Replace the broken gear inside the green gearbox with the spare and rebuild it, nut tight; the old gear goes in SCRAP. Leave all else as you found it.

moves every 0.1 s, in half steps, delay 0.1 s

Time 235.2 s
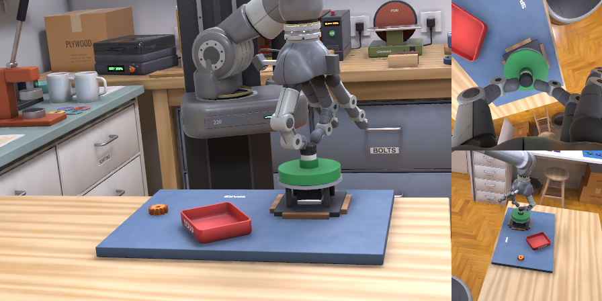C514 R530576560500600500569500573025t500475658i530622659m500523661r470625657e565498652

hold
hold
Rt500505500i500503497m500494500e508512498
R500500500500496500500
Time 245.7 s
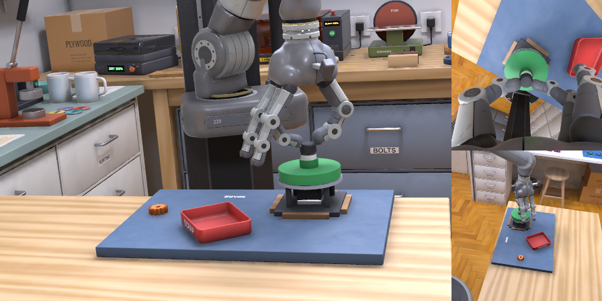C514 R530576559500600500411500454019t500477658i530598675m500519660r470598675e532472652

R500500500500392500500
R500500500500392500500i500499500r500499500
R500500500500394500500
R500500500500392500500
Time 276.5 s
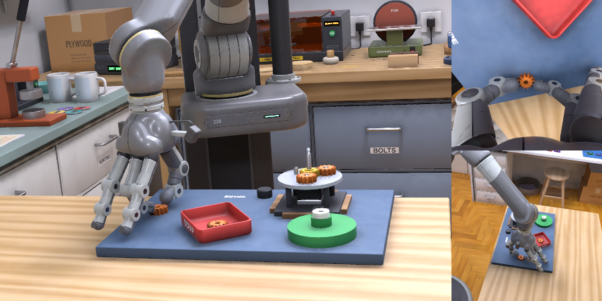C514 R463601567500600500445500417026t500474658i530616665m500522660r470617663e506475635

R499486502r500492505
R510472499500502500500i500497502r500492505
R529460500500504500500r500492505
R553456499500506500500r500492505
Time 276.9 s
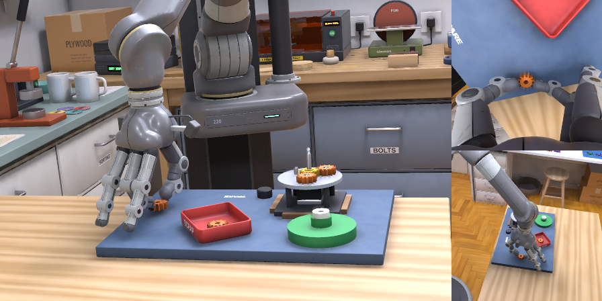C514 R463598567500600500444500417025t500474658i530609669m500522660r470608669e506473637

R576454498500508500500i500499500r500492505
R592456496502508501500i500499501r500492504
R596460496502510501500i500497501
R596464496501510498500i500496502
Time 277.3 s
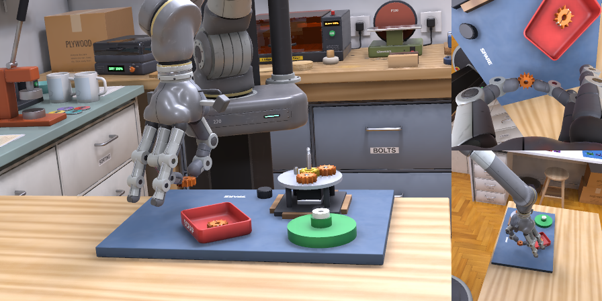C514 R479588566499600500440499420025t500474658i530607670m500522660r470599674e512469645

R598468497501508498500i500497502r500497501
R599470496500508500500i500495503
R601472495500510500500
R599476496501510498500i500499501e535504516
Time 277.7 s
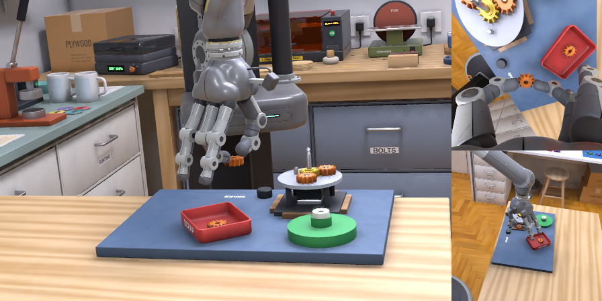C514 R504580565499600500433499426025t500474658i530603673m500522660r470594676e521466653

R596482496501508498500i500499500
R579494497500506500500i500501499
R549508499500504500500i500503498
R523520498i500499500
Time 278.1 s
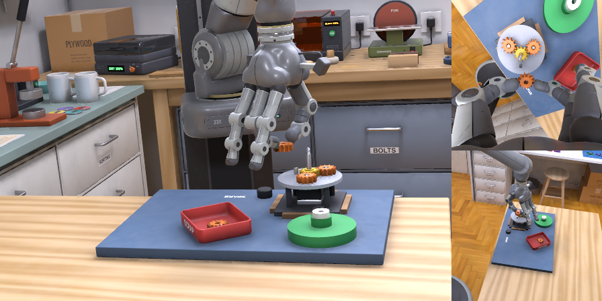C514 R521577565499600500429499430025t500474658i530601674m500522660r470594676e526467655

R508530498
R500526500
R499512502i500497501
R497502501i500497501
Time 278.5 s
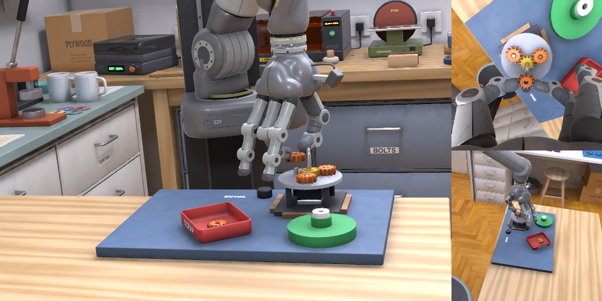C514 R524582565499600500428500430025t500474658i530600674m500522660r470594676e528469653

Ri500496501
R500500500
R500502500
R500508500
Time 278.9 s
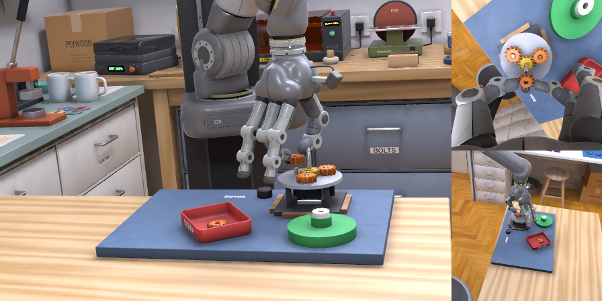C514 R524582565500600500429500430025t500474658i530595676m500522660r470594676e528469653

R500512500
R502510501
R502508501
R500508500500498500500
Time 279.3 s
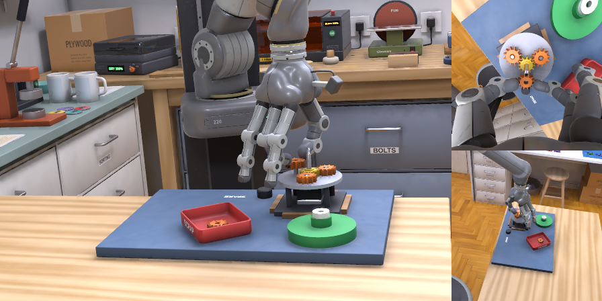C514 R524584565500600500429500430025t500474658i530595676m500522660r470594676e529470653

R500508500
R500508500
R500510500
R500510500
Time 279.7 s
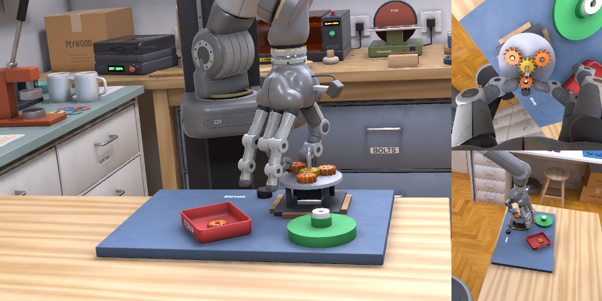C514 R524587565500600500429500429025t500474658i530595676m500522660r470594676e529471651

R499508502
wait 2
R498500499t500504498m500494497
R498498499t500501499m500498499
Rt500499500m500501500
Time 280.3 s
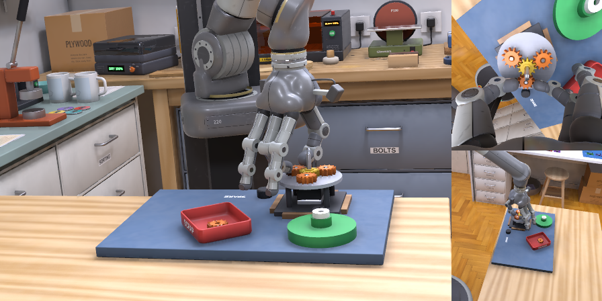C514 R524588565500600500429500429025t500474658i530595676m500522660r470594676e529471651

Rt500498500m500502500
Rt500496500m500504500
R500496500t500494500i500505498m500507500r500506497
R500482500t500496500i500515492r500518491
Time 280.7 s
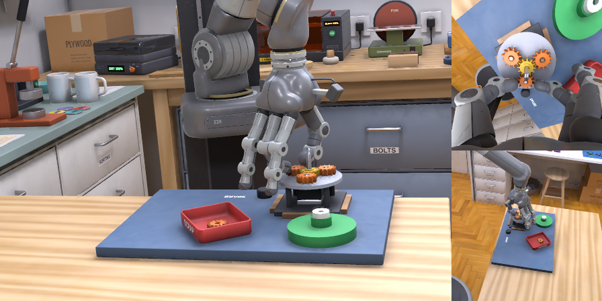C514 R524587565500600500429500429032t500470658i530596675m500526660r470595676e529471651

R500462500i500517491r500520489
R501440498500490500500i500516490r500519488
R502430489500478500500i500514490r500512491
R504442464500460500500i500512491r500510492
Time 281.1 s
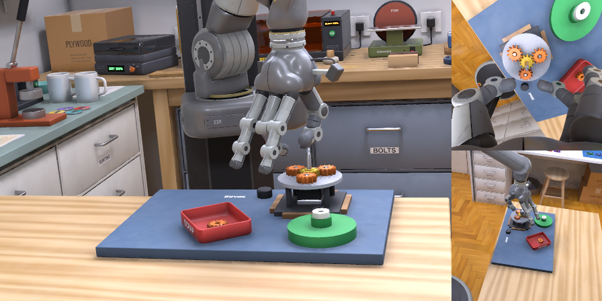C514 R524575564500600499435499424038t500468658i530615665m500529660r470618663e526468655

R509464436503444499500r500507494
R512494412503432499500i500505496
R515516402500424500500i500503498
R513530401498420499500
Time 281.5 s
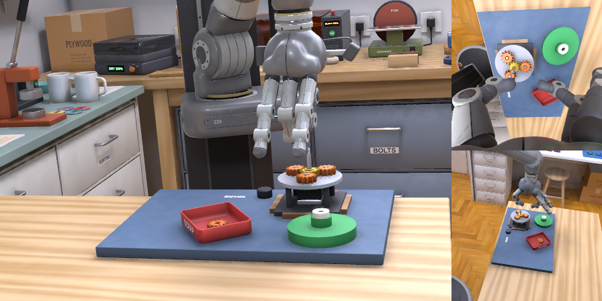C514 R527572546499600500480500402038t500468658i530624658m500529660r470624657e525476641

R512544405498420499500e494570415
R511560414498420499500e494574419
R511568426498422499500
R506562451498440499500
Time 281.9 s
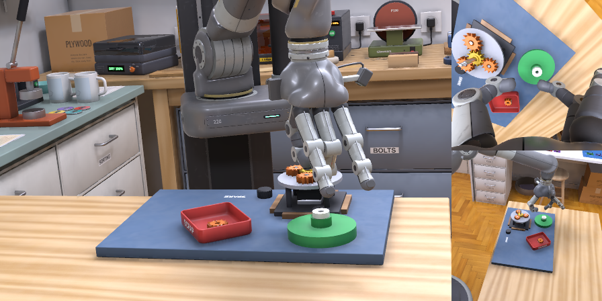C514 R530582529500600501534501406038t500468658i530625657m500530660r470624657e524488627

R503548478498460499500
R502524494497480498500
R501506498
R500500500497500501500
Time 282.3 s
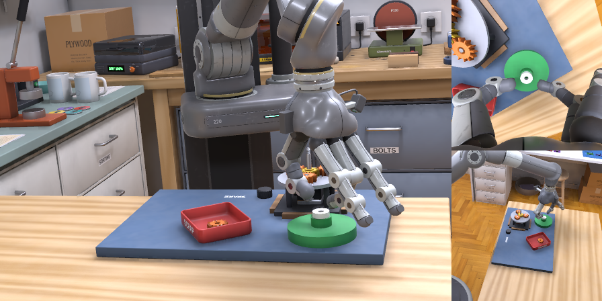C514 R530590524500600500557500418038t500468658i530625657m500530660r470624657e521496619

hold
R500500500500500500500
hold
hold
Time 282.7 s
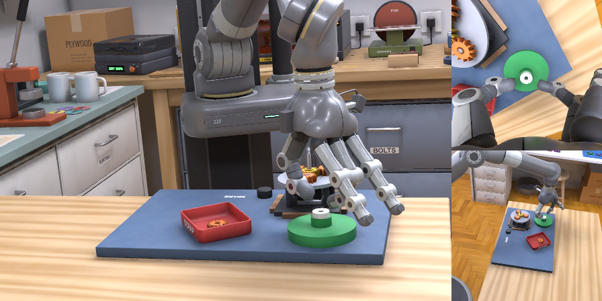C514 R530590524500600500557500418038t500468658i530625657m500530660r470624657e522496620

R500512500
R500524500
R500530500
R500530500
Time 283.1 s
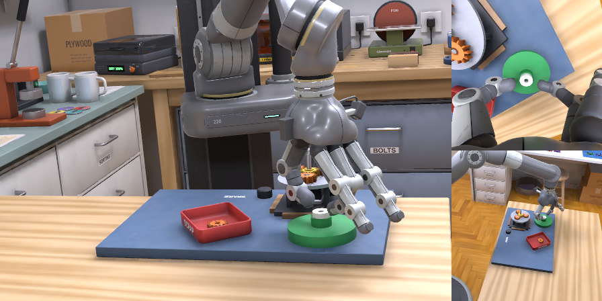C514 R530594524500600500557500418038t500468658i530625657m500530660r470624657e522497619

R500526500
R500520500
hold
hold
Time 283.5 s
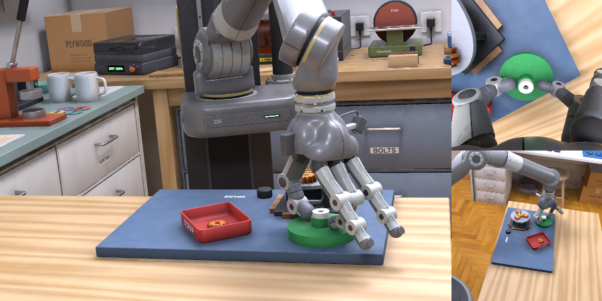C514 R530599524500600500557500418038t500468658i530625657m500529660r470624657e522499618

R500500500
hold
Rt500505500m500496500
Rm500495500
Rt500505500
Rt500499500m500495500
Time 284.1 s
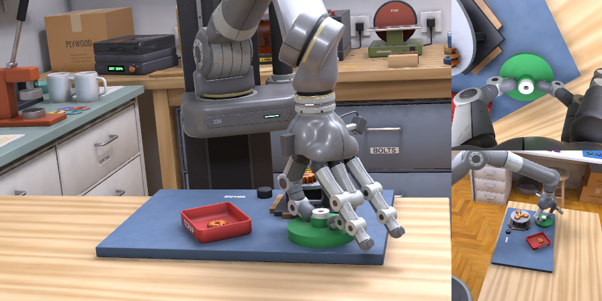C514 R530599524500600500557500418032t500471658i530625657m500526660r470624657e522499618

Rm500495500
Rt500500499i500499501m500498499r500499500
Rt500503498i500496503m500496497r500496503
Rt500506497i500493506m500493496r500493506
R500498500i500493506r500492506
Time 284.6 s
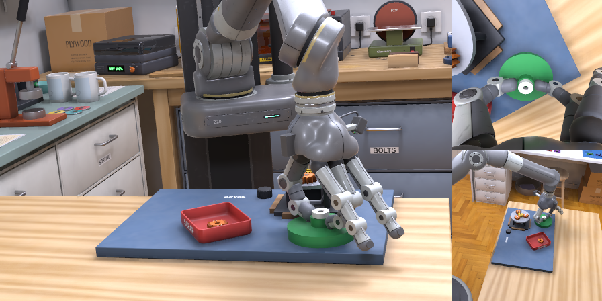C514 R530599524500600500557500418028t500471657i530621660m500523659r470621660e522499618

R500488500t500507498i500492506m500492497r500492506
R501474503500498500500i500492506r500492506
R501448506500486500500i500492506r500492505
R499426512500474500500i500492505m500491497r500492505
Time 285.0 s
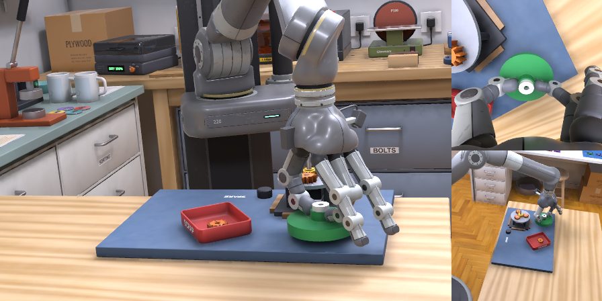C514 R530593525500600500561500421027t500473657i530612667m500523659r470611667e521496619

R498414528500468500500i500492505r500492505
R499412545502466501500r500492505
R501422563502464501500i500493504r500492505
R501440578500464500500r500491504
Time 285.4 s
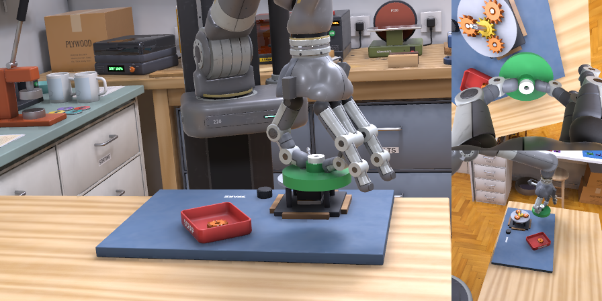C514 R530576532500600499577500436027t500473657i530605672m500523660r470603672e519487626

R500458591502464501500
R498474597502464501500
R499496588502468501500i500498501r500498501
R499512574503474499500
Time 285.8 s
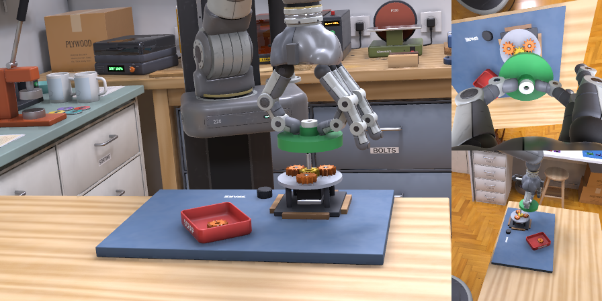C514 R530569554500600499593500462027t500473657i530600674m500523660r470595676e514468647

R500522543503484499500
R499524516e507500504
R501516503
R502504501502500501500
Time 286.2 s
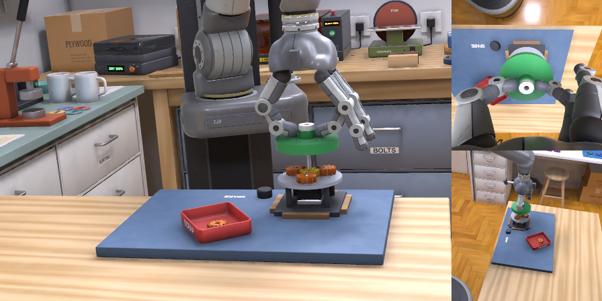C514 R530573560500600500595500469027t500473657i530599675m500523660r470594676e514467650

R500498500
hold
hold
R500504500
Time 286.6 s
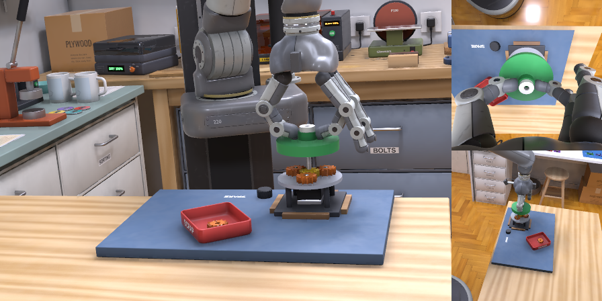C514 R530573560500600500595500469027t500473657i530599675m500523660r470594676e514467650

R498510499
R498516499
R500518500
R499520502
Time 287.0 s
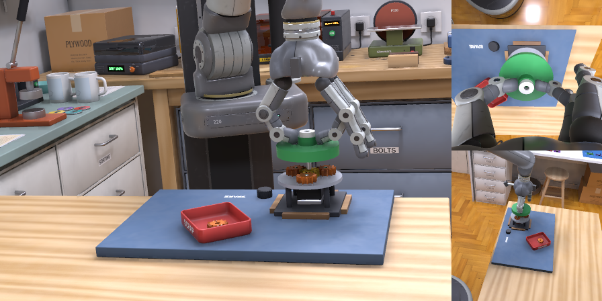C514 R530576559500600500595500469027t500473657i530599675m500523660r470594676e514467649

R499524502
R500524500
R500522500
R500516500
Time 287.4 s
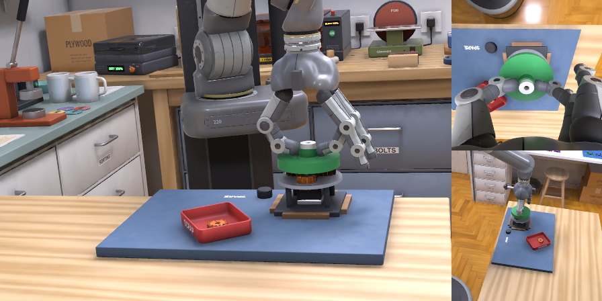C514 R530581560500600500595500469027t500473657i530599675m500523660r470594676e515468647

R500512500
R500510500
R500510500
R500510500
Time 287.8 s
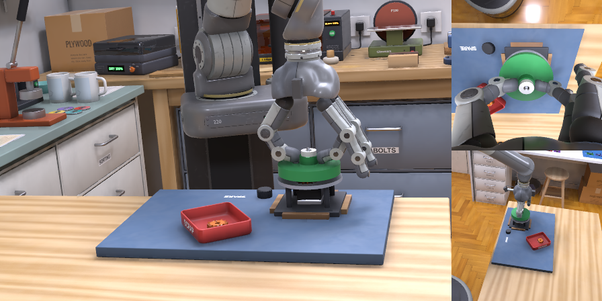C514 R530584559500600500595500469027t500473657i530599675m500523660r470594676e515469646

R499508502
hold
hold
hold
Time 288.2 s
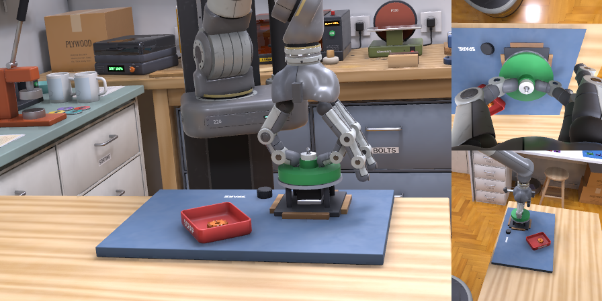C514 R530585560500600500595500469027t500473657i530599675m500523660r470594676e515469645

Rt500502499i500499500m500495498
Rt500500501i500501500m500499500
Rt500498500i500501500m500501500
R500498500t500497500m500503500
Rt500497500i500499500m500503500
